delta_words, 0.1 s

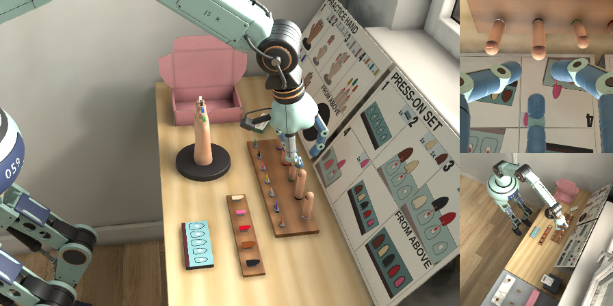R 159 606 761, 27 96 5, 33 -14 93, 32, tips 0 -24 146, 21 12 147, -21 12 147. Camera 747, 1 62 78, 100 -2 0

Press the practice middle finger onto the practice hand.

R down 6 tipaway 0 open 1t500500501i500500500m500500500
